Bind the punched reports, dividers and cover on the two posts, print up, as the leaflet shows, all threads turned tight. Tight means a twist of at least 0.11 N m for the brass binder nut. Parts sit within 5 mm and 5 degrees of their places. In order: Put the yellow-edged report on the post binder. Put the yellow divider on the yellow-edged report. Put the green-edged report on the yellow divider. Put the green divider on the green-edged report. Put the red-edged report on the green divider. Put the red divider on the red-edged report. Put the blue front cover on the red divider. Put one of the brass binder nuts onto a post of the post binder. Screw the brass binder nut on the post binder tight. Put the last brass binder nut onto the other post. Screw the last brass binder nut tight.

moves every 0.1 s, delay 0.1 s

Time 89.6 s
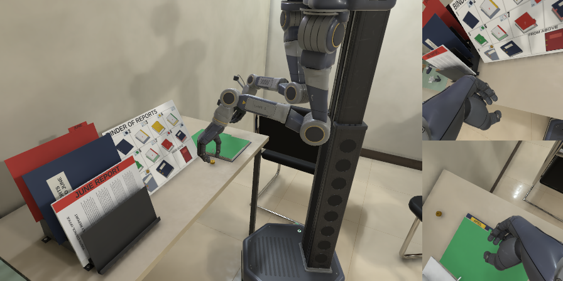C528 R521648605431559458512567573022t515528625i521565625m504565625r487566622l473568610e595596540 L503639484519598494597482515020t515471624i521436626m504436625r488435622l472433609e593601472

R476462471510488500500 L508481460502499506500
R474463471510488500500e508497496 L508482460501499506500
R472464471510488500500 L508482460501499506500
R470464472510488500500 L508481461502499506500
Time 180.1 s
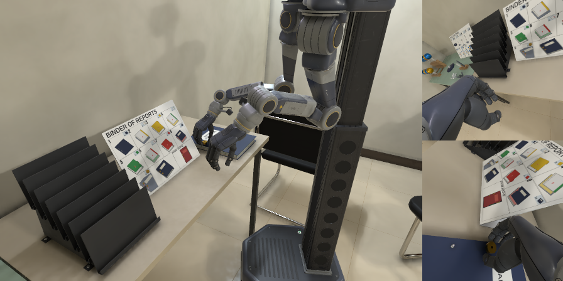C528 R494671576500600501430500428032t515523624i521569626m504570625r487571621l472572609e583601585 L510622447500600500599500516020t515471624i521436626m504436625r488435622l472433609e599597485

R501498500499461500500
hold
R502500499500497500500
hold
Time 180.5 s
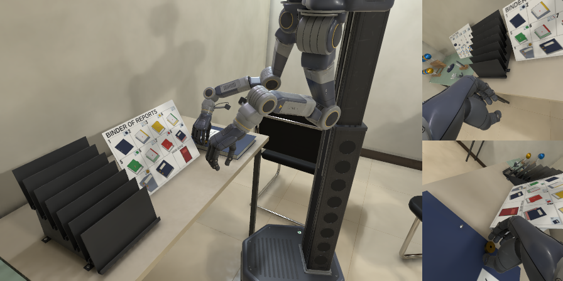C528 R494671576500600500458500409032t515523624i521569626m504570625r487571621l472572609e574597594 L510622447500600500599500516020t515471624i521436626m504436625r488435622l472433609e599596485

Rt500502500i500497500m500499500r500498500l500498500
R502500500t500505500i500494500m500495500r500495500l500495500
R503500500t500505500i500494500l500495500
Rt500505500i500495500m500495500r500495500l500495500
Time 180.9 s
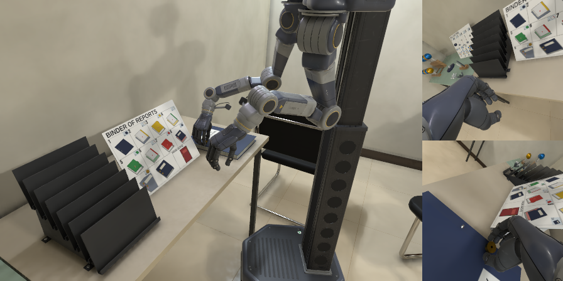C528 R494671576500600500458500409025t515526624i521565626m504567625r487567622l472569609e574597593 L510622447500600500599500516020t515471624i521436626m504436625r488435622l472433609e599596485

Rt500504500m500495500r500496500l500496500
R501499500500515500500t500502499i500497499m499500500r500494500l500494500
R501499499500536500500t500508498i500495498m500499499
R501499499500548500500t501511496i499493497m500498498
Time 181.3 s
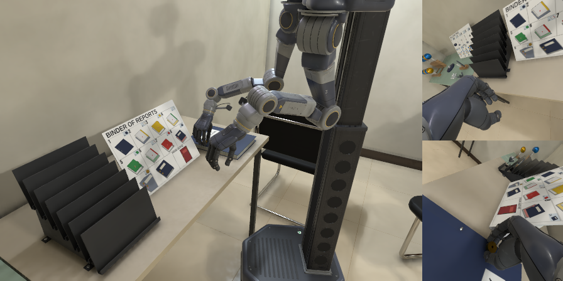C528 R494671576500600500444500417020t515529624i521563626m504565626r487561622l472562609e577598591 L510622447500600500599500516020t515471624i521436626m504436625r488435622l472433609e599596485

R500499499501551500500
R499499500501547500500t502510497i499493498m500496498
R499498500500541500500t502511497i500491498m500495499
R500499501500537500500
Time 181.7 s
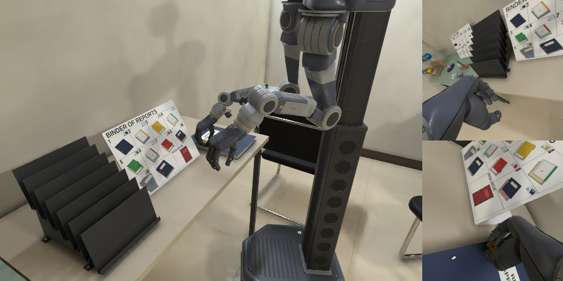C528 R494671575500600500402500481017t515532623i521563625m504565625r487559621l472561609e593603567 L510622447500600500599500516020t515471624i521436626m504436625r488435622l472433609e599597485

R501499501501533500500t501507498i499493498m500496499
R501499501501530500500
R501499501500530500500t500508498e500500497
R501499501500530500500t500510497i499491497m501496498
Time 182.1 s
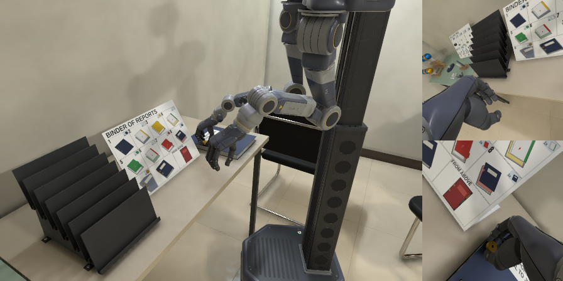C528 R494671575500600500403500522017t516531623i521563626m503565625r487559621l472561609e595602563 L510622447500600500599500516020t515471624i521436626m504436625r488435622l472433609e599597485

R501499501500530499500t501512497
R502499501500531499500t501512496i500490497
R502499502501532500500m500495498
R502500502501536500500
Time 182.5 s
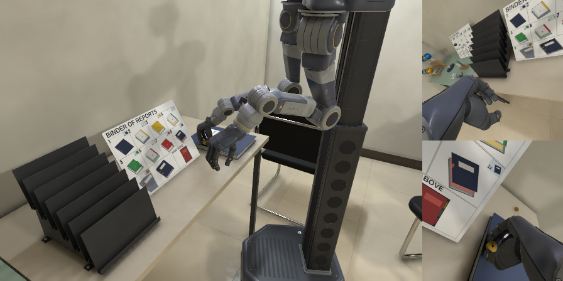C528 R494671575500600500422500563017t516532623i522563626m504565625r487559621l472561609e592603571 L510622447500600500599500516020t515471624i521436626m504436625r488435622l472433609e599597485

R502499503500541500500
R501499503500545499500
R501499502500549499500t499514497i498489497m501495499r500498500l500499500
R501498500500540500500e453487496
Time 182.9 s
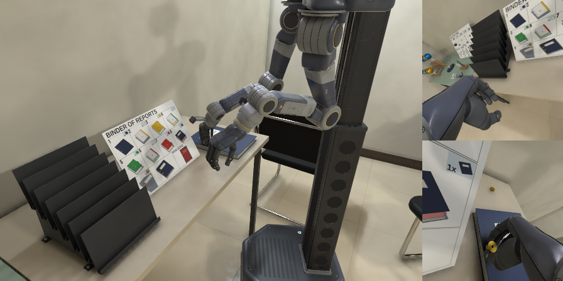C528 R493671576500600501483499599017t516531624i522561625m504564625r487559622l472560609e566598582 L510622447500600500599500516020t515471624i521436626m504436625r488435622l472433609e599596485

R502498499499520499500
R502499499499505499500t501511497i499492497m500495498
R503499499t501506498i499494498m500497499
hold
